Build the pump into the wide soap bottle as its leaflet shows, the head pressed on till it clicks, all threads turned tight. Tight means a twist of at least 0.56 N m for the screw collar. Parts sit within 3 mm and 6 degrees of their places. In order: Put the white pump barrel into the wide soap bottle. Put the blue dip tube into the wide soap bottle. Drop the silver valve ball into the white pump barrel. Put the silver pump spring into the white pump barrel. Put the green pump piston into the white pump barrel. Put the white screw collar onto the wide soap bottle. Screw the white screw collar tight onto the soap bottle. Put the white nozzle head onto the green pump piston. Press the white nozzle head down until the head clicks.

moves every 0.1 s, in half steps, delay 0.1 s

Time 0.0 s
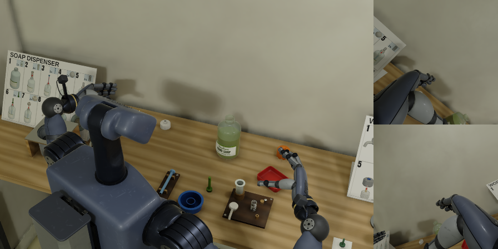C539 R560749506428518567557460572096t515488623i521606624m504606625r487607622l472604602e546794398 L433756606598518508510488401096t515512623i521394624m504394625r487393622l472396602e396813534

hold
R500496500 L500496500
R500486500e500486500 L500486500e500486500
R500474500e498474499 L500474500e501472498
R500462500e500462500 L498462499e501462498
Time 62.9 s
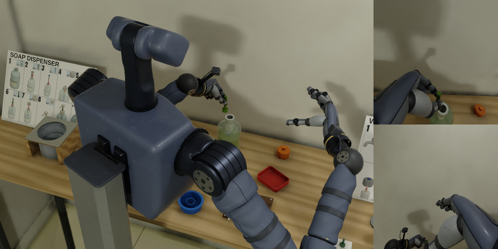C539 R579711527428518567558460571096t515488623i521606624m504606625r487607622l472604602e566755419 L534770613562579498496501400000t515462624i516442625m506455563r490457556l478458551e435771568

L515526498
L504522500
L497522501
L497522501
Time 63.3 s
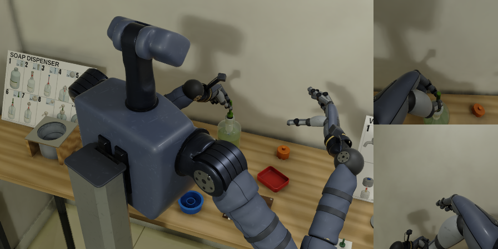C539 R580711527428518567558460571096t515488623i521606624m504606625r487607622l472604602e566755419 L538776613562579499496501400000t515462624i516442625m506455563r490457556l478458551e436772566

L499522502
L498518503
L499510502
hold
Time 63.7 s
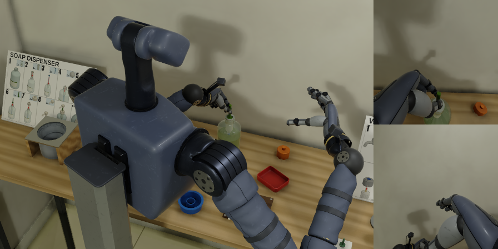C539 R580711527428518567558460571096t515488623i521606624m504606625r487607622l472604602e566755419 L537780613562579499496501400000t515462624i516442625m506455563r490457556l478458551e435773565

hold
hold
hold
hold
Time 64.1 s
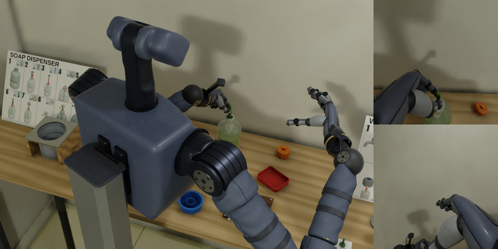C539 R580711527428518567558460571096t515488623i521606624m504606625r487607622l472604602e566755419 L537781614562579499496501400000t515462624i516442625m506455563r490457556l478458551e435773565

hold
hold
hold
hold
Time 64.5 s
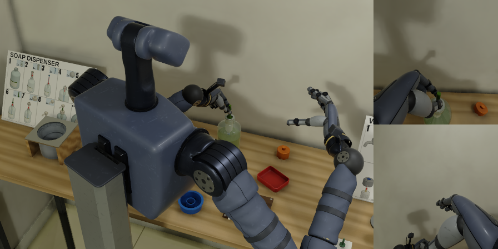C539 R580711527428518567558460571096t515488623i521606624m504606625r487607622l472604602e566755419 L537781613562579499496501400000t515462624i516442625m506455563r490457556l478458551e435773565

hold
hold
hold
hold
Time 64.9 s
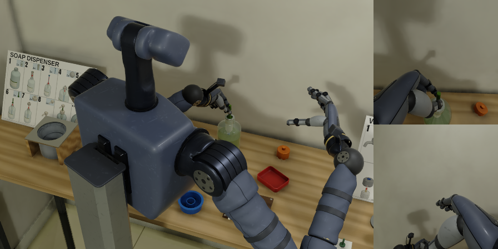C539 R580711527428518567558460571096t515488623i521606624m504606625r487607622l472604602e566755419 L537781613562579499496501400000t515462624i516442625m506455563r490457556l478458551e435773565

hold
hold
hold
hold
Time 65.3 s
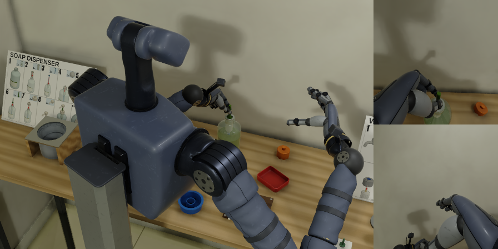C539 R580711527428518567558460571096t515488623i521606624m504606625r487607622l472604602e566755419 L537781613562579499496501400000t515462624i516442625m506455563r490457556l478458551e435773565

L497500501
L496500502
hold
hold
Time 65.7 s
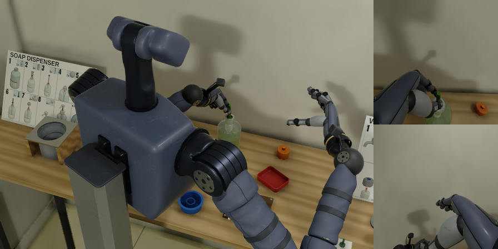C539 R580711527428518567558460571096t515488623i521606624m504606625r487607622l472604602e566755419 L537781614562579499496501400000t515462624i516442625m506455563r490457556l478458551e435773565

hold
hold
hold
hold
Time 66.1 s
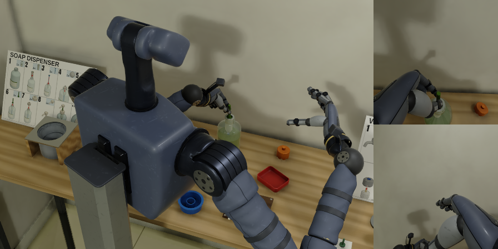C539 R580711527428518567558460571096t515488623i521606624m504606625r487607622l472604602e566755419 L537781614562579499496501400000t515462624i516442625m506455563r490457556l478458551e435773565

hold
hold
hold
hold
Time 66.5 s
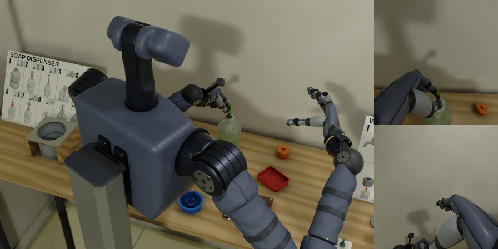C539 R580711527428518567558460571096t515488623i521606624m504606625r487607622l472604602e566755419 L537781614562579499496501400000t515462624i516442625m506455563r490457556l478458551e435773565

Lt501493498i501508498
Lt501495499i501504499m500501501
Lt500508502i500490502m500504511r500500501
Lt500527503i501478503m499493541r500501502l501501501
